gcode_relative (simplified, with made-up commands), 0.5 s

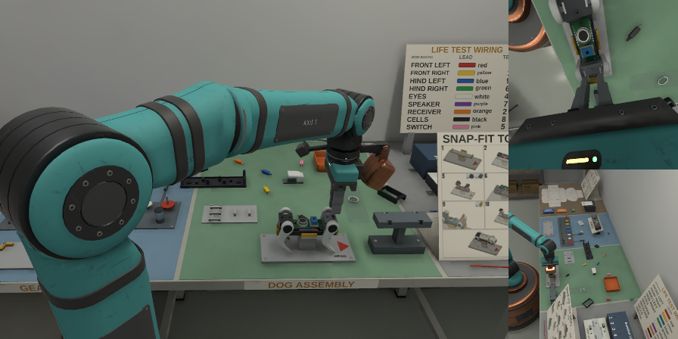R 529 -223 128, 0 1 -100, 96 29 0, 15. Camera -208 -238 616, 84 24 -48, 27 -96 0

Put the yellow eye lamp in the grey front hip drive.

G91 G1 X0.5 Y0.3 Z-8.9 A0.0 B0.0 C0.0 S11.4
